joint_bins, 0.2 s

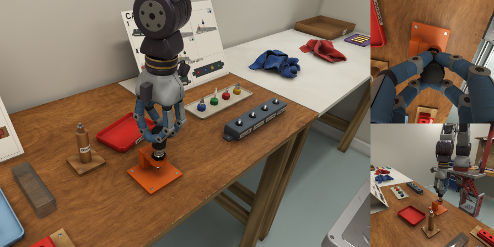R joints -23 38 116 -1 25 -169, 645 194 132, 1 0 -100, -97 -23 -1, 2, tips 21 -6 145, 18 12 146, -18 1 142, -18 -8 146. Torso joints 554. Camera 272 513 500, 56 -60 -57, -69 -72 8

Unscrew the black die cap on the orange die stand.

128 128 128 128 128 128 0 128 110 134 128 151 139 128 150 138 128 105 139 128
